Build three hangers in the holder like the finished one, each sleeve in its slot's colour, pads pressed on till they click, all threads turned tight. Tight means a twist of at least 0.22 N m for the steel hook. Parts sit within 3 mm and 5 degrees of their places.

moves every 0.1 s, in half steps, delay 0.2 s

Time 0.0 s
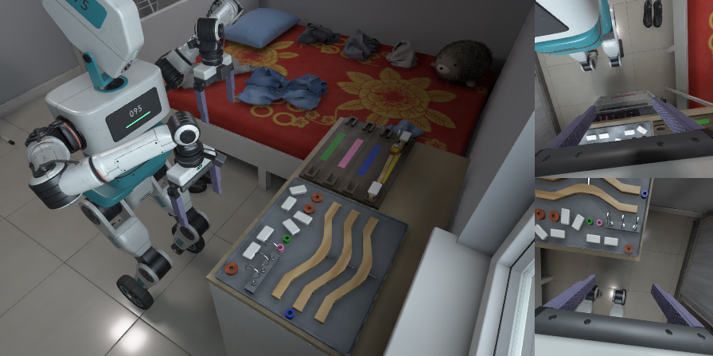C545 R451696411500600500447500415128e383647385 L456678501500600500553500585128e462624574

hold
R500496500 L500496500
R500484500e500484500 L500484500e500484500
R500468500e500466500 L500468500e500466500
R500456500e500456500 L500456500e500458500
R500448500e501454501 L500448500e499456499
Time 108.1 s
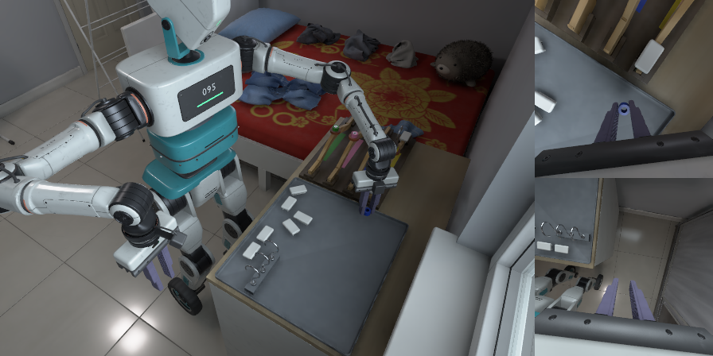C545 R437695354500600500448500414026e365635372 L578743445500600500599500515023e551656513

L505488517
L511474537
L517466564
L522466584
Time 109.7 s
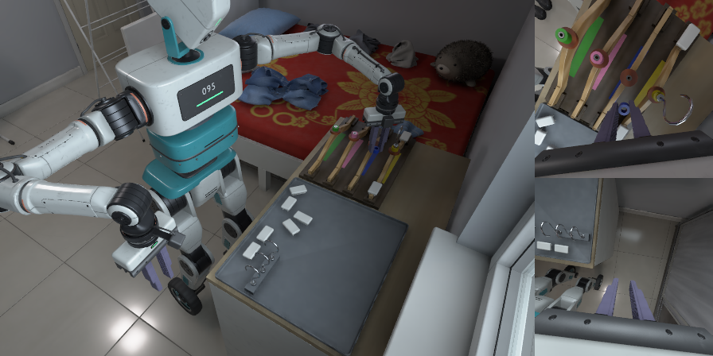C545 R437695354500600500449500414026e365635372 L594724507500600499599500515023e547646566

L507496524
L504498516
hold
L501500501
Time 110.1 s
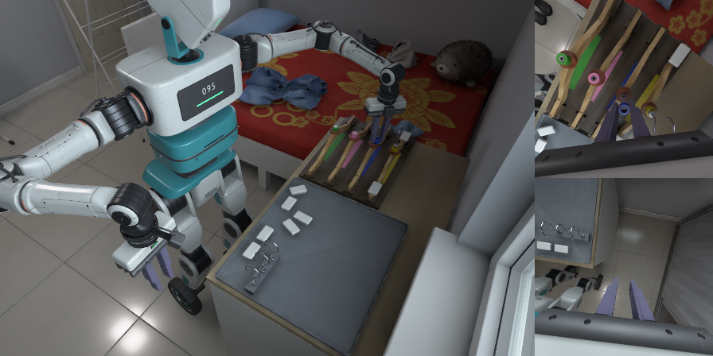C545 R437695354500600500449500414026e365635372 L597722515500600500599500515023e545645570

hold
hold
L498502510
L497502520
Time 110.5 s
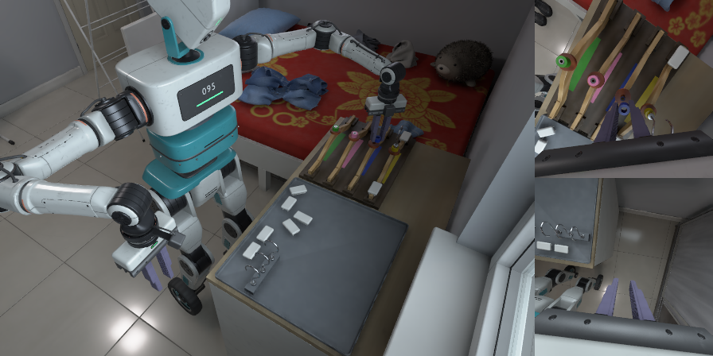C545 R437695354500600500449500414026e365635372 L597722516500600500599500515023e545645570

L495506521
L497510517
L498510510
L500508503
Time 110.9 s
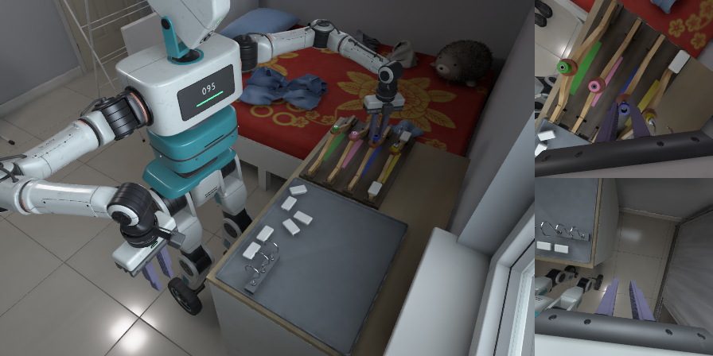C545 R437695354500600500449500414026e365635372 L596723520500600500599500515023e543646573

L500508500
L500508500
hold
L500502500
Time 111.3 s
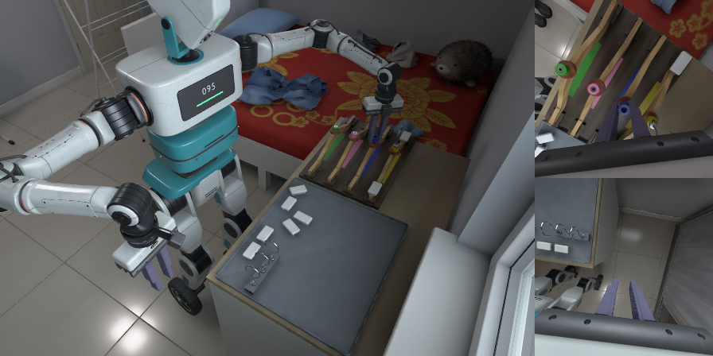C545 R437695354500600500449500414026e365635372 L596725520500600500599500515023e543646573

hold
hold
L500510500
L500520500500500500510
L500516500
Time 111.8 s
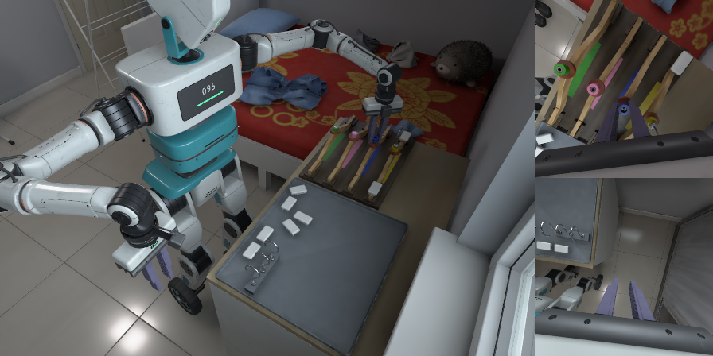C545 R437695354500600500449500414026e365635372 L596726520500600500599500515023e543646573

hold
hold
hold
hold
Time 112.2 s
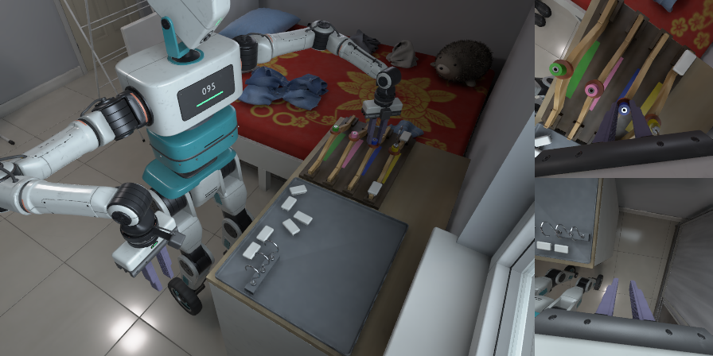C545 R437695354500600500449500414026e365635372 L596728520500600500599500515033e544647572

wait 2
L499478499
L493458496500504500500
L478458488500514500500
L461470479500522500500
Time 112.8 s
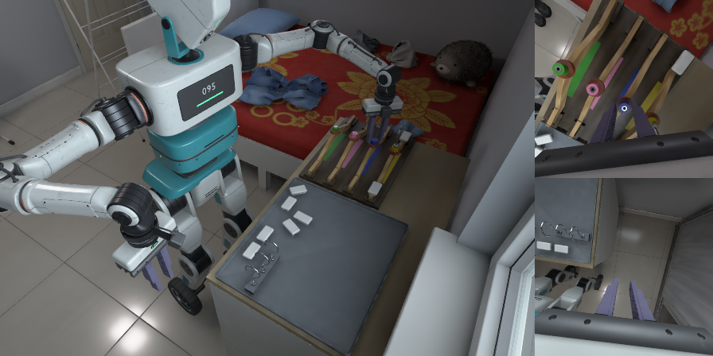C545 R437695354500600500449500414026e365635372 L595724520500600500599500514033e543646573

L450486471500528500500
Re499500501 L440500466501534501500e497492506
L436510465501536501500
L436514465500536500500
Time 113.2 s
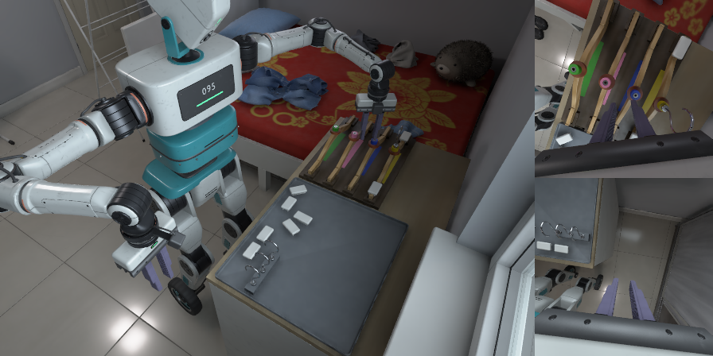C545 R437695354500600500449500414026e364635372 L585720514500600500600500493033e542644575

L436518465499538501500
L434520463499538501508
L436522462500536500500
L436524465501536501500
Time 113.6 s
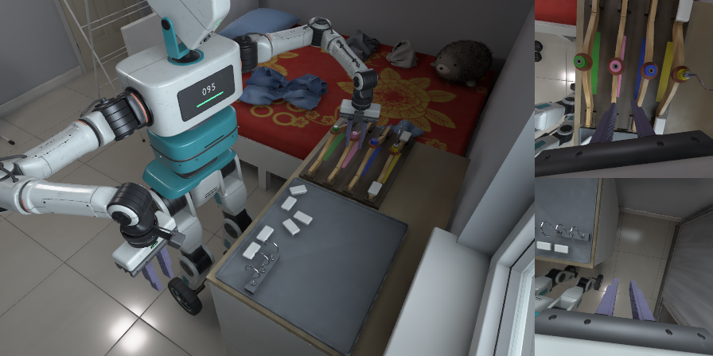C545 R437695354500600500449500414026e365635372 L572723507500600500595500468033e542645575

L436526465500536503500
L437526463499536501500
L437526463500536500500e516502471
L436526465500536500500
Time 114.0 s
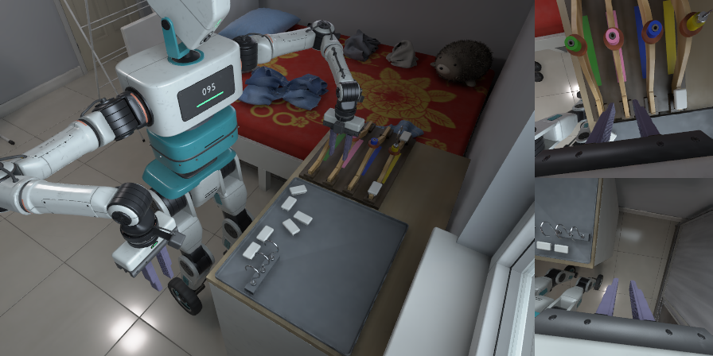C545 R437695354500600500449500414026e365635372 L556729498500600500580500440041e545647570

L437528463499536501500
L434530463499536501500
L436528465500536500500
L437528463500536500500
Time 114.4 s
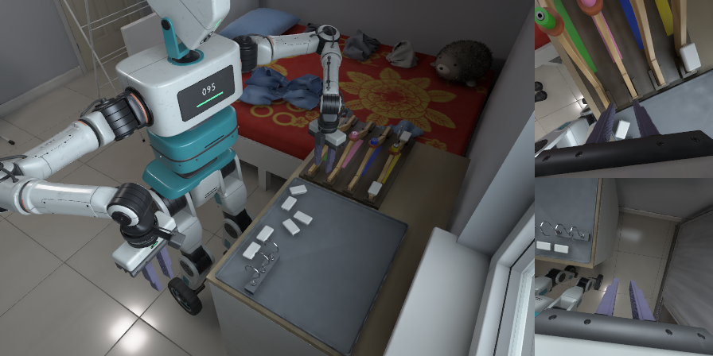C545 R437695354500600500449500414026e365635372 L542735489500600500560500420041e549649562

L437530463499536501500
L438530465499536501500e513514441
L448524472500530500500
L464516479500520500500
